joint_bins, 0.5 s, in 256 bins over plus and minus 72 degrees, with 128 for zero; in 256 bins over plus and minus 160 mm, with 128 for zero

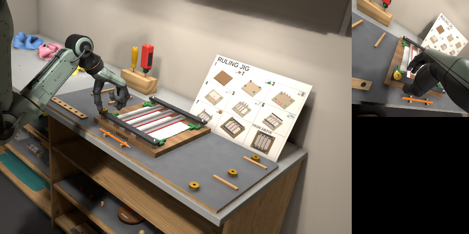R joints -1 -9 140 -10 -95 13, 456 -11 860, -1 1 -100, 96 -29 -1, 49, tips 18 22 149, 31 90 150, 9 91 150, -13 48 78. Torso joints 591. Base. Camera -349 -937 1406, 72 55 -42, 65 -75 12

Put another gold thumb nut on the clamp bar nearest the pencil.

168 132 128 152 125 98 110 129 128 128 128 128 128 127 127 128 128 128 128 128 128 128 128
